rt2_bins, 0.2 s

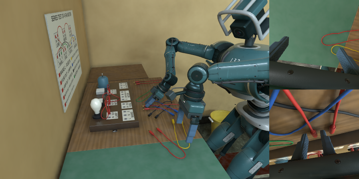R 509 -167 20, 67 -7 -74, 11 99 0, 28. L 443 358 174, 18 -1 -98, 0 -100 1, 110. Base. Camera 644 975 595, -5 -92 -38, -100 7 -5

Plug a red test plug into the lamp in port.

0 128 128 125 128 128 128 189 128 128 128 128 128 128 0 128 128 128
